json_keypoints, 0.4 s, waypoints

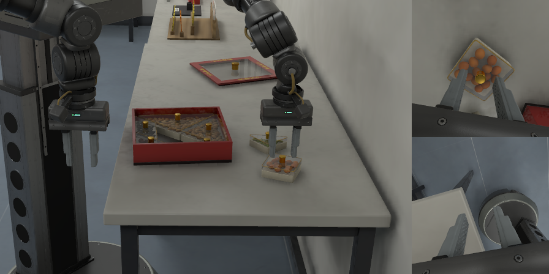R 426 -323 111, 0 0 -100, -81 -59 0, 38. L 656 79 57, -1 0 -100, -76 -65 0, 38. Base. Camera 1353 -1122 691, -56 73 -40, 79 62 2
{"right": {"points": [425.7, -323.6, 231.5, 448.9, -306.3, 111.5, 402.2, -340.5, 111.5]}, "left": {"points": [656.5, 78.8, 177.1, 633.5, 59.8, 57.2, 677.7, 98.0, 56.9]}, "base": [0.0, 0.0, 0.000]}

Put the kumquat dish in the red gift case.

{"right": {"points": [425.6, -323.5, 231.6, 448.8, -306.1, 111.6, 402.2, -340.3, 111.6]}, "left": {"points": [656.6, 78.6, 163.9, 633.9, 59.7, 44.0, 678.2, 97.9, 43.8]}}
